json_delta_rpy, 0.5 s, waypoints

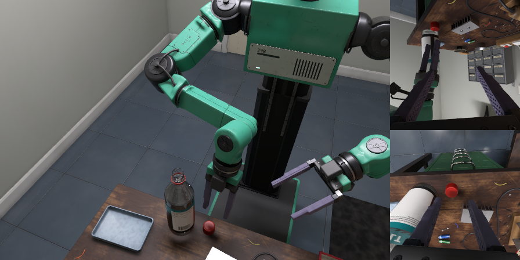R 472 -78 843, 24 -4 -97, 14 99 0, 50. L 443 81 941, 58 -71 -41, 76 64 -4, 80. Camera 878 26 1540, -67 -27 -70, -37 93 0

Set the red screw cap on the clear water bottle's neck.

{"right": {"position": {"x": 0.5, "y": -5.0, "z": -18.3}, "rotation": {"roll": -0.2, "pitch": -0.6, "yaw": -0.8}}, "left": {"position": {"x": 3.0, "y": -1.9, "z": -14.4}, "rotation": {"roll": -2.0, "pitch": -4.0, "yaw": -2.2}}}
